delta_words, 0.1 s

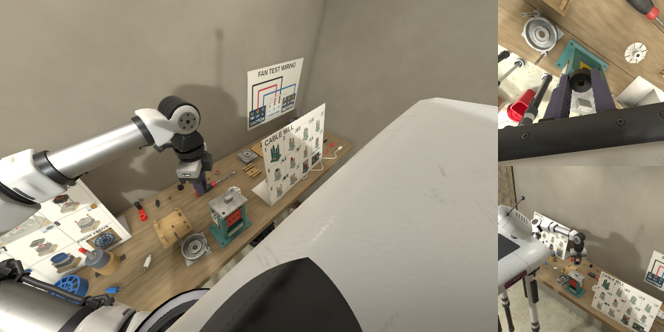R -140 384 314, 1 100 -1, 2 1 100, 26. Base. Camera 607, 0 69 72, 100 0 0

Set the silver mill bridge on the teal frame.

R left 24 down 39 away 29 tipaway 0 close 8 B500500500
